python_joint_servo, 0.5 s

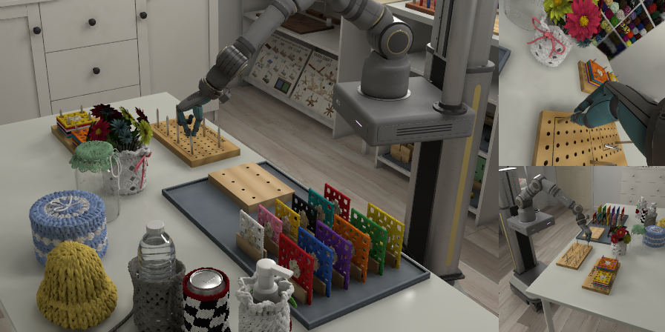R joints -1 47 16 82 -61 31 75, 629 83 82, 0 0 -100, 95 -30 0, 0, tips 12 30 105, 14 45 106, 6 37 59. Torso joints 484. Base. Camera 904 1726 828, -23 -86 -45, -97 25 1
arm.servo_j([-0.024, 0.812, 0.275, 1.439, -1.065, 0.544, 1.309])
arm.gripper.move(0.000)
arm.move_thumb(0.012, 0.030, 0.105)
arm.move_index(0.014, 0.045, 0.106)
arm.move_middle(0.006, 0.037, 0.059)
torso.move(0.484)
base.move(0.000, 0.000, 0.000)

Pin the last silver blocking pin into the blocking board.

arm.servo_j([-0.036, 0.823, 0.260, 1.443, -1.079, 0.532, 1.333])
arm.gripper.move(0.001)
arm.move_thumb(0.013, 0.036, 0.104)
arm.move_index(0.014, 0.044, 0.105)
